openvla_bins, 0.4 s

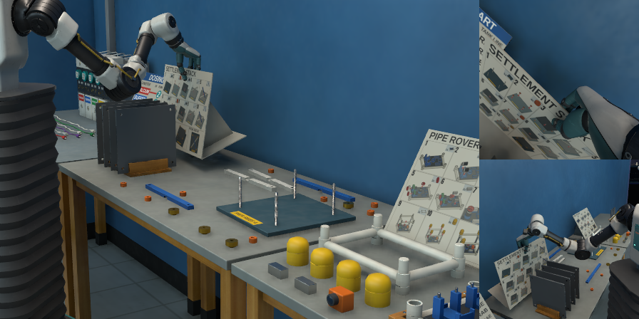R -193 -304 2681, 0 97 23, 77 -15 62, 0, tips 16 39 124, 21 51 125, 4 49 123, -12 47 121, -28 49 109. Base. Camera 615, 0 -98 -22

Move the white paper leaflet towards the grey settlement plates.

132 158 135 127 128 129 0 128 128 128 128 128 128 128 128 128 128 128 128 128 128 128 128 128 128
